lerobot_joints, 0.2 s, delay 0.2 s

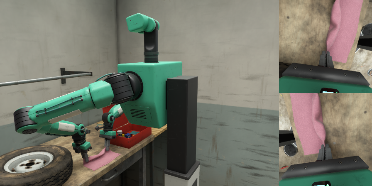R joints 70 33 -110 106 -110 54 -12, 451 -78 29, -7 22 -97, 100 0 -7, 3. L joints 70 38 -109 107 -110 54 -15, 454 111 31, -6 -22 -97, -100 -1 6, 3. Torso joints 834. Base. Camera -492 971 656, 53 -83 -17, -84 -54 -2
{"right_j1.pos": 70.1, "right_j2.pos": 33.1, "right_j3.pos": -110.0, "right_j4.pos": 105.8, "right_j5.pos": -109.5, "right_j6.pos": 54.5, "right_j7.pos": -11.7, "right_grip.pos": 2, "left_j1.pos": 69.6, "left_j2.pos": 37.9, "left_j3.pos": -109.1, "left_j4.pos": 107.3, "left_j5.pos": -109.9, "left_j6.pos": 54.3, "left_j7.pos": -14.8, "left_grip.pos": 2, "t1.pos": 834.0, "forward.pos": 0.0, "left.pos": 0.0, "turn_left.pos": 0.0}

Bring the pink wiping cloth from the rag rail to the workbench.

{"right_j1.pos": 70.1, "right_j2.pos": 32.9, "right_j3.pos": -109.9, "right_j4.pos": 105.1, "right_j5.pos": -110.0, "right_j6.pos": 54.4, "right_j7.pos": -11.8, "right_grip.pos": 0, "left_j1.pos": 70.1, "left_j2.pos": 37.7, "left_j3.pos": -109.7, "left_j4.pos": 106.6, "left_j5.pos": -109.9, "left_j6.pos": 53.4, "left_j7.pos": -15.0, "left_grip.pos": 0, "t1.pos": 833.6, "forward.pos": 0.0, "left.pos": 0.0, "turn_left.pos": 0.0}
